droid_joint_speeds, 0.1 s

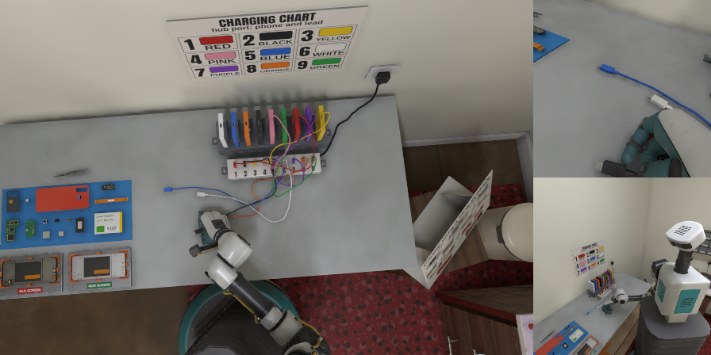R joints -15 15 109 15 -54 46, 389 -260 819, 14 46 -88, 86 -50 -13, 9, tips 18 31 106, 18 64 108, 7 45 65, -10 42 58, -22 41 53. Torso joints 430. Base. Camera 206 -383 2091, 13 -11 -99, -69 -72 -1

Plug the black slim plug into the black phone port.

[0.04, 0.13, 0.00, 0.26, -0.12, -0.05, 0.99, 0.000, 0.000, 0.000, 0.000, 0.000, 0.000, 0.000, 0.000, 0.000, 0.000, 0.000, 0.000, 0.000, 0.000, 0.000, 0.000, 0.000, 0.000, 0.00]
